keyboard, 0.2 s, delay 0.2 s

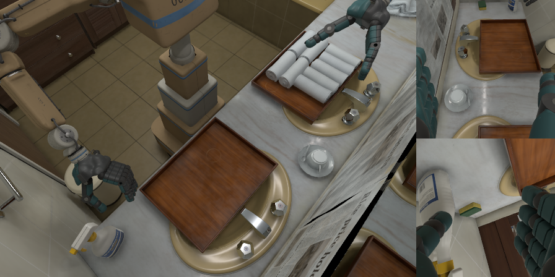R -359 910 245, 48 69 -54, 87 -29 40, 99, tips 0 -65 180, 43 60 183, 14 60 183, -14 60 183, -43 60 183. L 384 641 618, -57 55 -61, -73 0 68, 156, tips 0 97 180, 43 -93 183, 14 -93 183, -14 -93 183, -43 -93 183. Camera 1886, -4 89 46, 100 4 0

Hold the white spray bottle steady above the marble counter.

R> a7 f8 s4 k3 e7 l1 x1 index 0 1 0 middle 0 1 0 ring 0 1 0 little 0 1 0 L> r1 s1
